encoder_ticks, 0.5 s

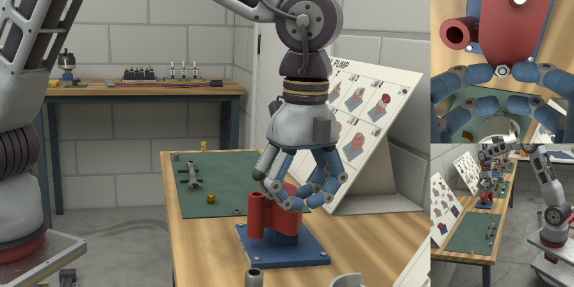R joints 86 25 90 0 64 -43, 364 -573 95, 0 0 -100, 73 -68 0, 16, tips 18 -15 131, 18 17 131, -18 11 130, -18 -11 129. Torso joints 231. Camera -215 -723 343, 87 42 -26, 44 -90 2
3023,2337,3077,2050,2776,1559,16,18,-15,131,18,17,131,-18,11,130,-18,-11,129,231

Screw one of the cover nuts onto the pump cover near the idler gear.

3002,2345,3066,2050,2783,821,13,18,-15,131,18,15,131,-18,14,130,-18,-14,130,231
